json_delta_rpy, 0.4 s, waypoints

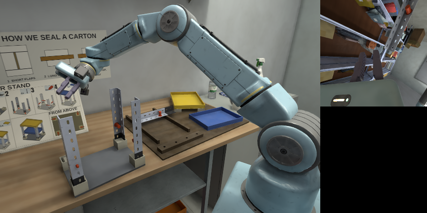R 663 153 282, -17 86 -49, -72 -45 -53, 18. Base. Camera 90 480 480, 52 -77 -38, -83 -56 -1

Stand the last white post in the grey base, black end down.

{"arm": {"position": {"x": 22.2, "y": -66.8, "z": 18.8}, "rotation": {"roll": 3.8, "pitch": -11.4, "yaw": -22.4}}}
